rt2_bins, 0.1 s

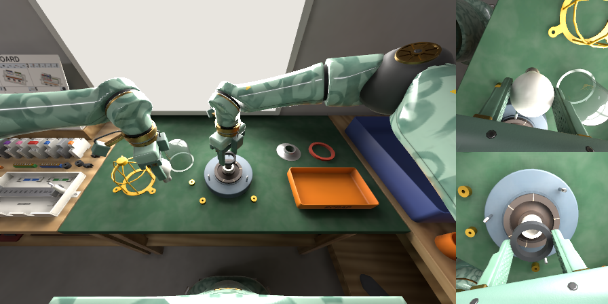R 494 -1 124, 2 -1 -100, 77 -64 2, 53. L 422 197 160, 0 1 -100, 94 34 0, 53. Base. Head 0 49. Camera 163 0 527, 66 0 -75, 0 -100 0

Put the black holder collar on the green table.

0 129 126 135 128 128 128 154 128 128 128 128 128 128 146 128 128 128 128 128
